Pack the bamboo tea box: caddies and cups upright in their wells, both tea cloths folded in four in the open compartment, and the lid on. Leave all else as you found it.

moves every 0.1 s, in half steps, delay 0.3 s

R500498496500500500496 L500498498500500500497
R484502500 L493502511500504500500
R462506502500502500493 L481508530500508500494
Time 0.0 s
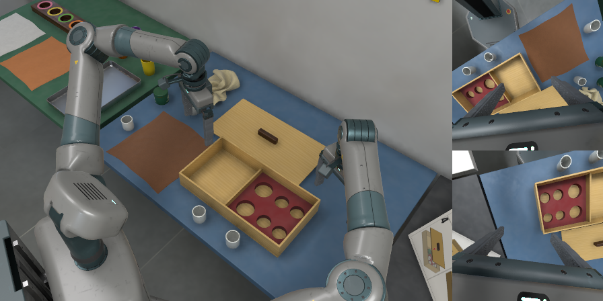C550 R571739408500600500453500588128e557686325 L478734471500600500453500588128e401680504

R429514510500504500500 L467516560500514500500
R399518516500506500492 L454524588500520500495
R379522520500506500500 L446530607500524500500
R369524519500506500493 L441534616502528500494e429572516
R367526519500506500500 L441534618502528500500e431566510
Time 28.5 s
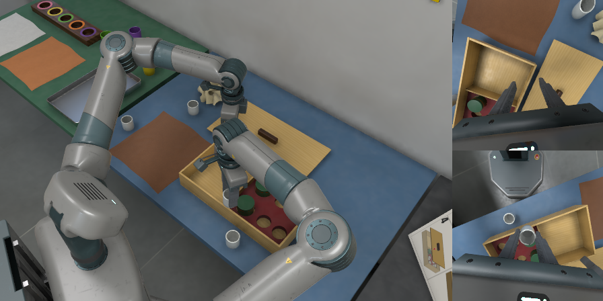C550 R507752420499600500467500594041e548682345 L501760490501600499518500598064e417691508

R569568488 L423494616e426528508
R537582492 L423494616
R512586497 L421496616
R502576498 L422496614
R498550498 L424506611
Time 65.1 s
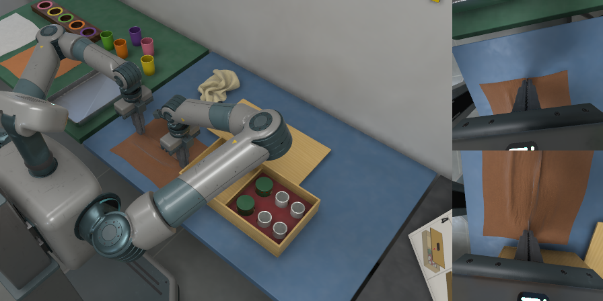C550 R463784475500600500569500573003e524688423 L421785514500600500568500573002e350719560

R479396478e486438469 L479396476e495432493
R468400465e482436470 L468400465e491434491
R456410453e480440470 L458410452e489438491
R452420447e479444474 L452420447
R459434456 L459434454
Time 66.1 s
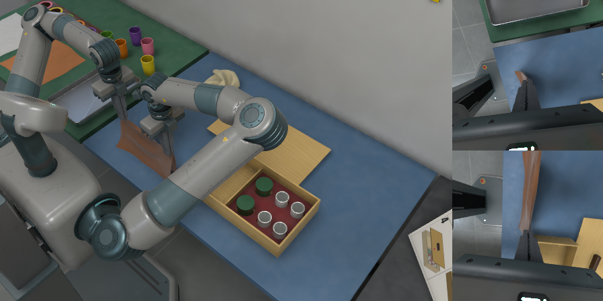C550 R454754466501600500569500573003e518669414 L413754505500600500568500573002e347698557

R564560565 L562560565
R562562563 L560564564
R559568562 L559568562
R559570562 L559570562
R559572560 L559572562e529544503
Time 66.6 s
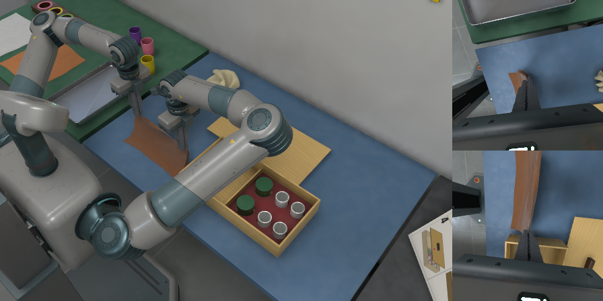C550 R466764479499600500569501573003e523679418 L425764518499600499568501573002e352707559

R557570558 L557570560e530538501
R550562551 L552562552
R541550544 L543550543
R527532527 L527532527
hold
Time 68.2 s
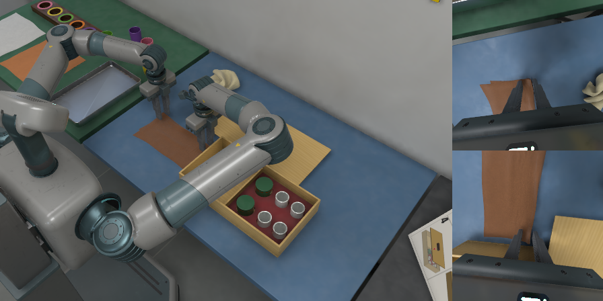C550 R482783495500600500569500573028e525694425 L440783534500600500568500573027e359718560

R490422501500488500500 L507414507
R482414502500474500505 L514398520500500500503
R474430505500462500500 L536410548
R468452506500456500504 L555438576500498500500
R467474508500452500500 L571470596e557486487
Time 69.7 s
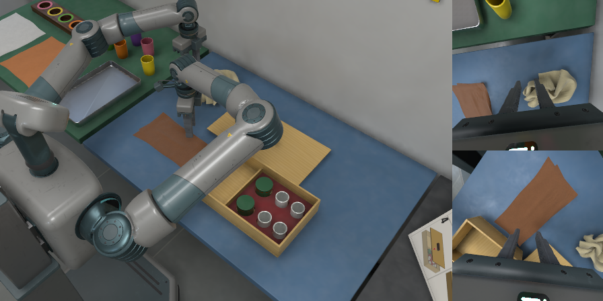C550 R468766499500600500503500600047e519688432 L469764574500600499566501575036e388710550

R465500508500452500503 L500498500502498500500
R465500508500452500500
R467500508500450500503
R467500508500452500500e485510524
R465498508502452500500e483508524
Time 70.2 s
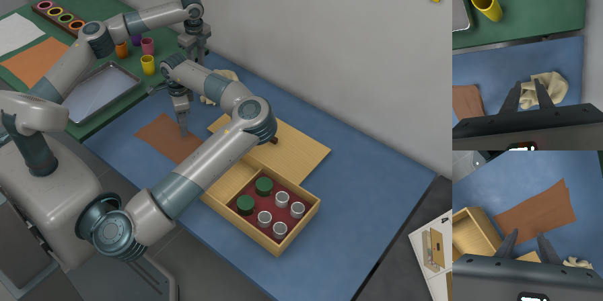C550 R460766501500600500469500595053e516690437 L471764577500600500565500576036e392709549

R465498508502452500500e483508524 L498498498
R466498506500452500504e485512524
R472498505500458500500
R478498505500468500500
R486498502500480500500
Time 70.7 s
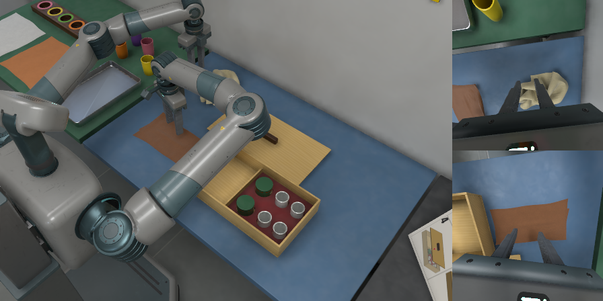C550 R454766503500600500438500579060e512691442 L471764577500600500565500576036e392709549

hold
hold
hold
hold
hold
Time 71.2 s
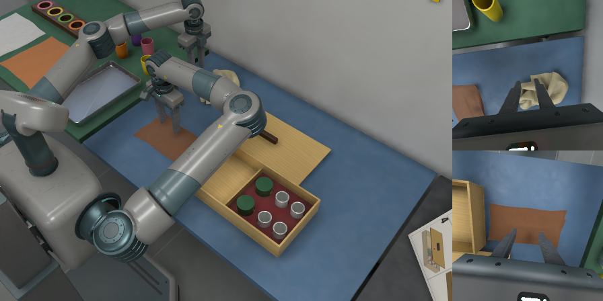C550 R451766504500600500427500569060e511692444 L471764577500600500565500576036e392709549

hold
L498498496
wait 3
L507510507
R500502498 L516526520502498498500
R506520499500498500500 L526550535502496498500
R512544499500496500500 L531568543502494498500
R514574498 L526580535
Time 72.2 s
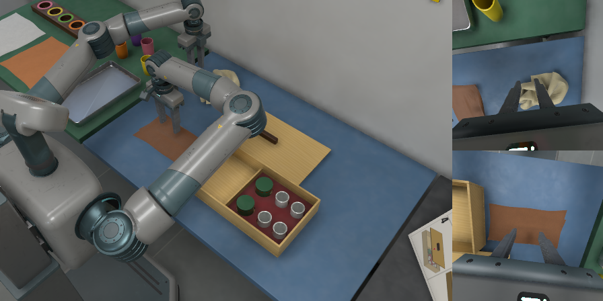C550 R451766504500600500427500569060e511692444 L472765578500600500565500576036e393710548

R512590499 L517584522
R508586497502498500500 L507574509
R502568498e509542505 L500558502
R500542498e504526504 L500534498
R500520498500500500460e502512502 L498514496502500500464
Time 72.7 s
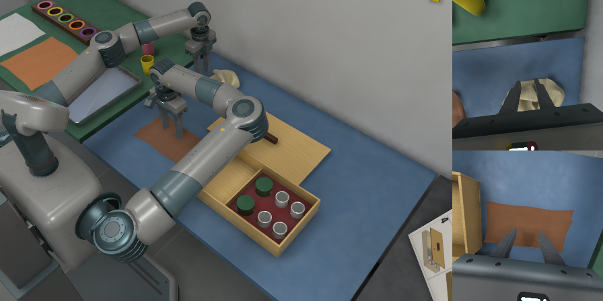C550 R453778504500600500426500567060e513701445 L477779585501600500563499578036e400718545

R500504498500500500460 L500502496
R500500498500500500490
R500500498500500500490 L500502498
R500500498500500500490
R500500498500500500490
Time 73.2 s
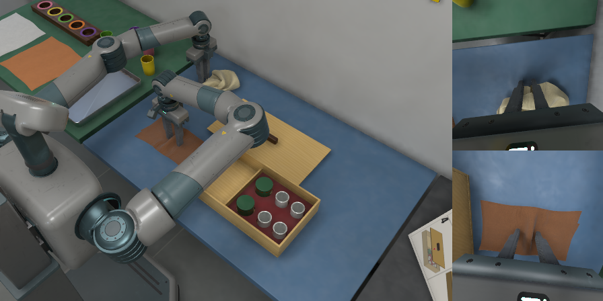C550 R453785504500600500426500567021e513704446 L477785585501600501563498578002e400721545

R500500498500500500490
R500500498500500500490
R500500498500500500495
R500500498500500500495
hold
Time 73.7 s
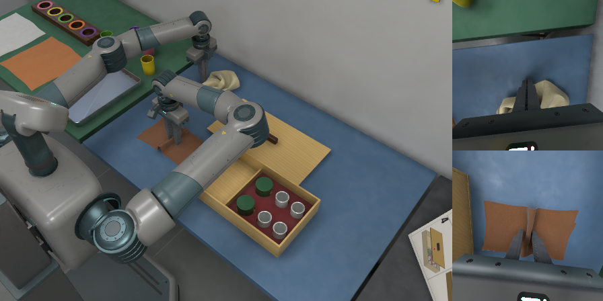C550 R453785504500600500426500567009e513704446 L477785585501600501563499578002e400721545

hold
hold
R500476498 L497476492
R500448498 L496450484e494470499
R500408500500504500500 L495412472500502500500
R498380498500510500490 L491384461500504500500
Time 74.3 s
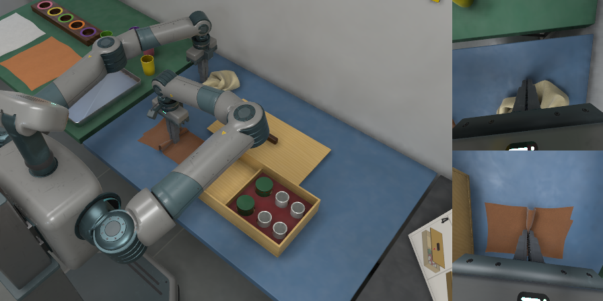C550 R453784504500600500426500567004e513703446 L477785585501600501563499578002e400721546

R498362498500518500500 L492372447500508500500
R500358496500524500500e484420480 L493372438500510500500
R500358496500530500500e479418478 L496378428500514500500
R503362494500538500500e477416474 L497382420498518500500
R507376487500542500500 L498388412498522500500
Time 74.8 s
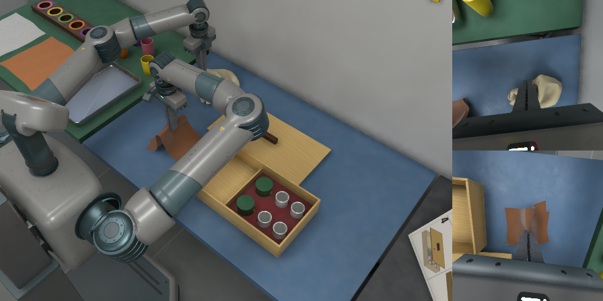C550 R453762504500600500431500573004e512691442 L476764578501600502565498576002e396709547

R513394476500546500500 L499394405498524502500e504438479
R520418465500548500500 L501398401498526502500e505438477
R527436455500548500500 L500400397500526502500e505426471
R534456444500548500500 L500400395500528500500e507428471
R537470437500548500500 L500400397500528500500e506416461
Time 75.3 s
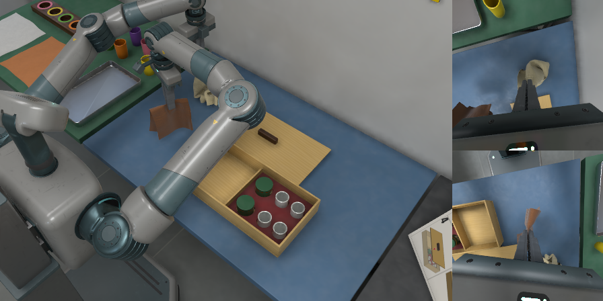C550 R455738501500600500455500589004e509675435 L476741561501600501576498565002e394696544

R542482431500548500500 L500400397498528500500e509418457
R544490428498550500500 L500400397498528502500e510412447
R546494424498550500500 L500402397498528502500e512418444
R548498424498548500500 L500402397498528500500e511414438
R548498424500548500500 L498402398498528500500e513424438
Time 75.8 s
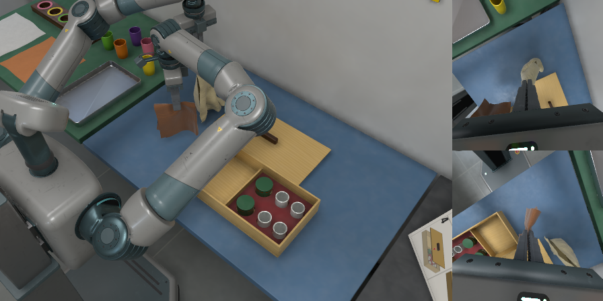C550 R464732488500600500492500600004e514669422 L476719538501600501588499547002e394679537

R548500424500548500500 L498400398498526500500e514426432
R546498424500548500500 L498400400500526500500e518430427
R546498424500548500500 L499404403500526500500e522438427
R546498424500548500500 L498416414500524500500e523454437
R546498424498548500500 L498434432500520500500e523470451
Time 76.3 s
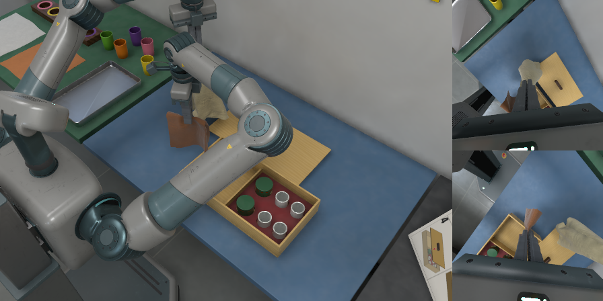C550 R473732474500600501522499597004e521667404 L477701519500600500595500532002e396662524

R546498424498548500500 L497458458e517484470
R544498428498548500500 L498480480e512494484
R537498437500542498500
R529498450500532498500 L496498498498500500500
R516498468500520498500
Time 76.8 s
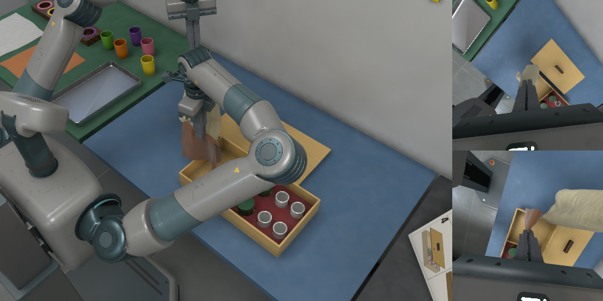C550 R484732457500600500556500583004e526668386 L477689507500600501598500520002e398655514

hold
R500498496498504500500
hold
R496498500
hold
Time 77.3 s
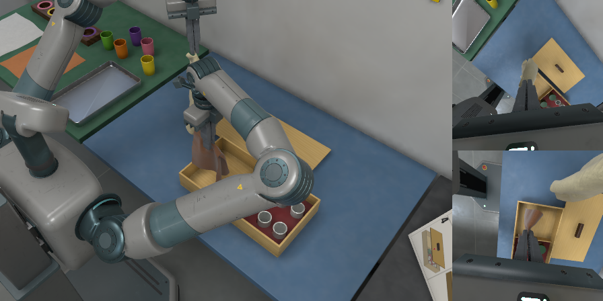C550 R487732452500600500566500575004e527669378 L477689506500600500598500520002e399655514

hold
hold
R494498501 L496498500
hold
hold
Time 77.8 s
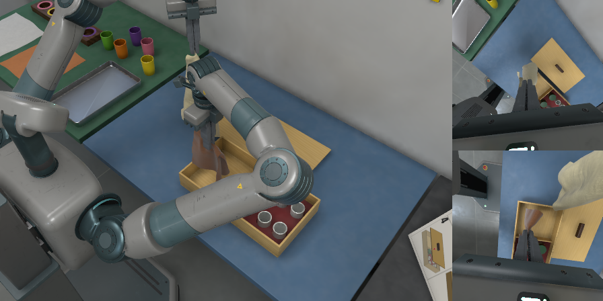C550 R487732452500600500566500575004e527669378 L477689506500600500598500520002e399655514

hold
L496498500
hold
hold
hold
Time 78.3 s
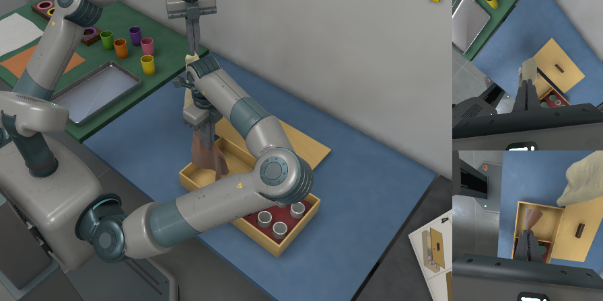C550 R486732452500600500566500575004e527669378 L477689507500600500598500520002e399655514

hold
hold
hold
hold
hold
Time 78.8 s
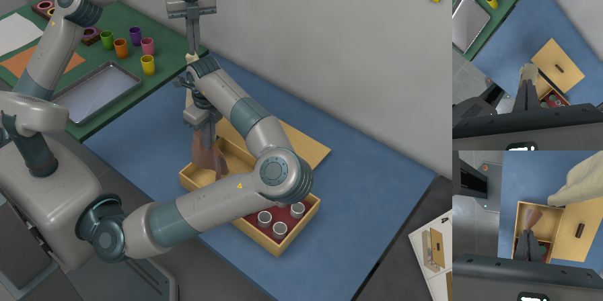C550 R486732452500600500566500575004e527669378 L477689507500600500598500520002e399655514

hold
hold
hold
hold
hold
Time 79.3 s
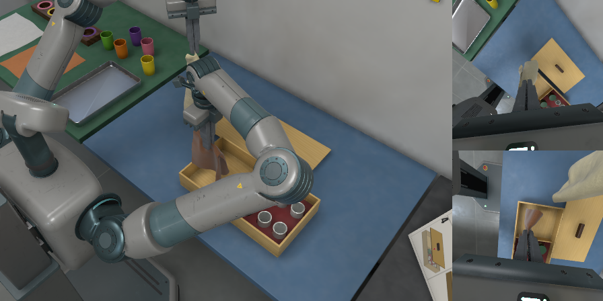C550 R486732452500600500566500575004e527669378 L477689507500600500598500520002e399655514

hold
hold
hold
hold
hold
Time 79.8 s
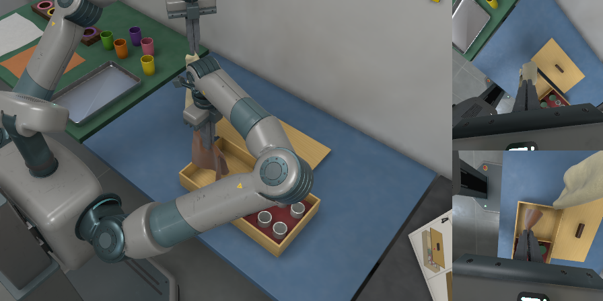C550 R486732452500600500566500575004e527669378 L477689507500600500598500520002e399655514

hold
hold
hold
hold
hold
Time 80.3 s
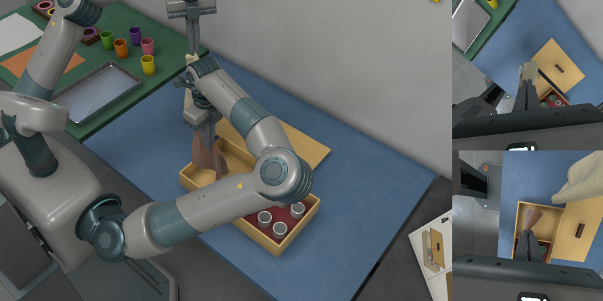C550 R486732452500600500566500575004e527669378 L477689507500600500598500520002e399655514

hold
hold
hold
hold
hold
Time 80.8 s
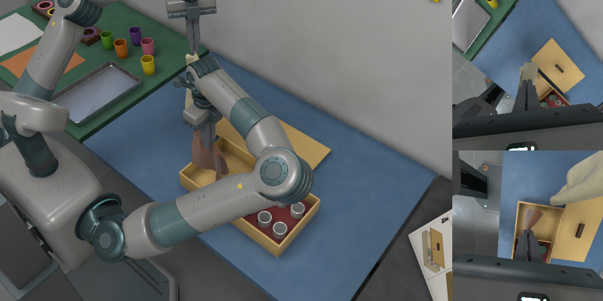C550 R486732452500600500566500575004e527669378 L477689507500600500598500520002e399655514

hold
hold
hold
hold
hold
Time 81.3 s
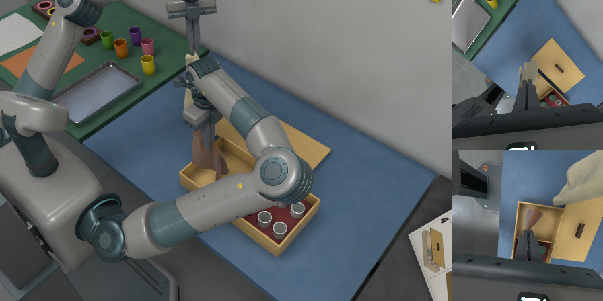C550 R486732452500600500566500575004e527669378 L477689507500600500598500520002e399655514

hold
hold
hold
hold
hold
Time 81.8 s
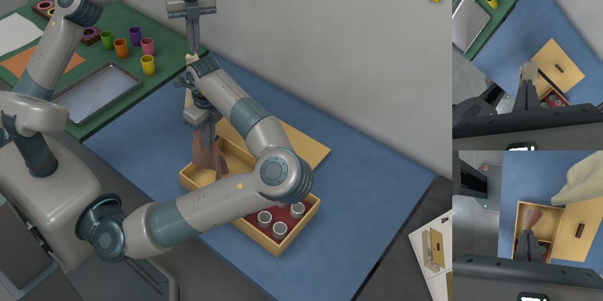C550 R486732452500600500566500575004e527669378 L477689507500600500598500520002e399655514

R498522496 L493522495500494500500
R497550492 L487548491500486500500
R490576481e518530496 L477576495500478500500e469518546
R483588476e519532494 L466590504500478500500e456522555
R479594474e518534498 L449594516500482500500e445526565
R484592482e521540506 L439590527500488500500e438532570
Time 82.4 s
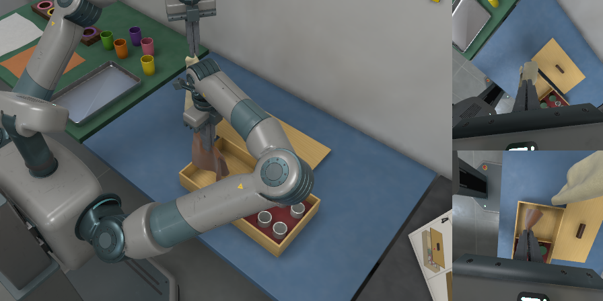C550 R486736451500600500566500575004e529672378 L476693506500600500597500524002e396656518

R507580509e520540520 L432584536e434536570
R531568539e520540532 L430582540498496500500e431538566
R551560561e517540540 L428580542e431540562
R556558568 L428580542498498500500e430542558
R556562564 L426578543500498500500e432542554
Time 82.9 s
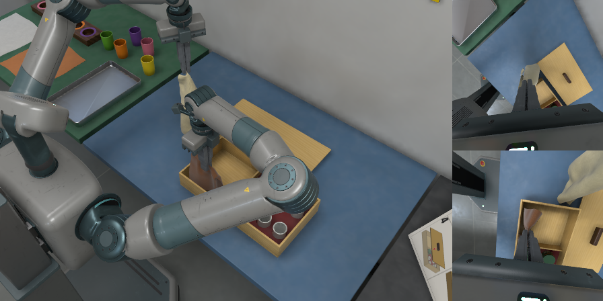C550 R485754449500600500566500575004e532679380 L466712510500600501594500534002e383662531

R551568561 L426580541500496500500e432544552
R549574557 L426580541e433546548
R549576555 L428580540e433548546
R544570549 L428580542500498500500e434550542
R537558542 L428578542e434550538
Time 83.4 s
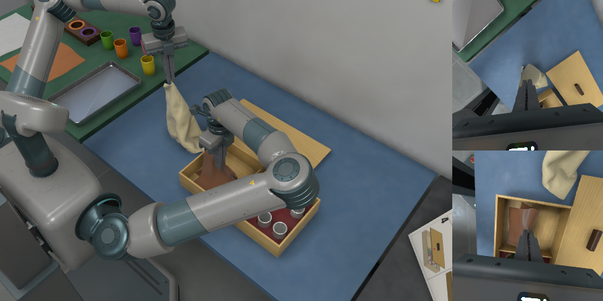C550 R496768462500600499566501575004e535687389 L452729519500600500593499536002e368670542

R525538527 L428578540500498500500e432552536
L428580540e433552532
L430580540500496500500
R498500500 L430580540
L430580540
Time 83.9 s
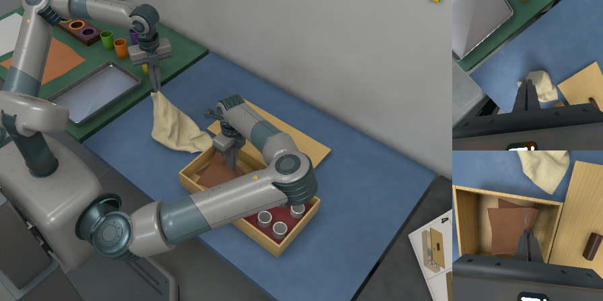C550 R504780471500600499566501575004e536694395 L438746528500600500593500537002e353680550

L430578540500498500500
L428580540500498502500e431552516
R500498498 L428578542e433550512
L430580540500496502500e432548508
L432578540
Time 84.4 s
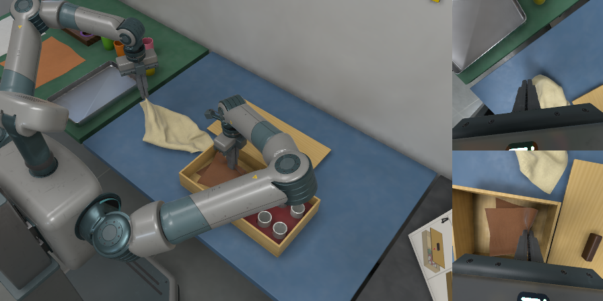C550 R504781471500600500566500575004e536694395 L423762537501600500592499539002e338691555

L438570535
L449558530
L466536518
hold
hold
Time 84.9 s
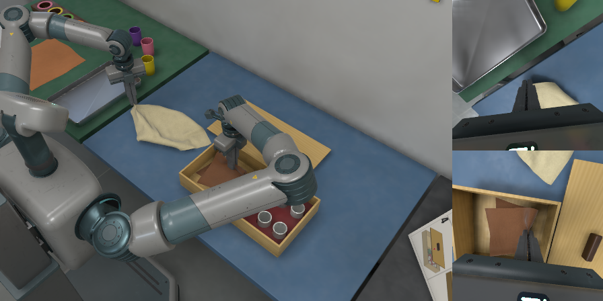C550 R504781471500600500566500575004e536694395 L410778545500600500591500540002e325701556

hold
L500498498500498500500
hold
hold
hold
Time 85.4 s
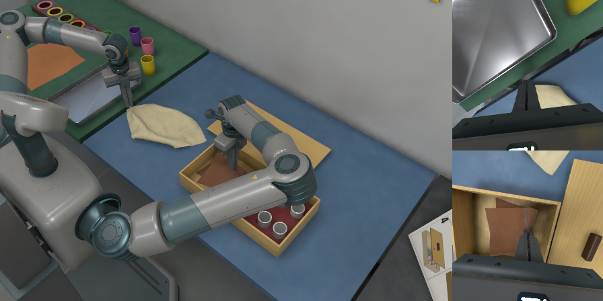C550 R504781471500600500566500575004e536694395 L407782547500600500591500541002e323703556

hold
hold
L502498498
R502498498
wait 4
R500498498502500500523
